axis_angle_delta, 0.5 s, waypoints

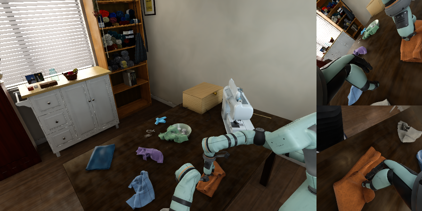R 529 44 42, 12 -52 -85, -20 82 -53, 2, tips 13 30 105, 17 44 106, 4 44 105. L 520 261 121, 0 -1 -100, -97 26 0, 35, tips 13 -16 104, 18 -63 106, 3 -63 105. Base. Camera 84 600 845, 77 -44 -47, -54 -84 -8

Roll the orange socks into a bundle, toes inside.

right position: 0.0 0.0 -0.4; rotation: -0.24 -0.61 0.76 0.2; gripper: 0.0; thumb: 0.0 1.1 -0.4; index: 0.0 -0.3 -0.2; middle: 0.0 0.0 -0.2
left position: 0.0 0.0 0.1; rotation: 0.61 -0.48 0.63 0.3; thumb: 0.0 0.0 0.0; index: 0.0 -0.1 -0.1; middle: 0.0 -0.1 0.0
base: 0.0 0.0 0.0
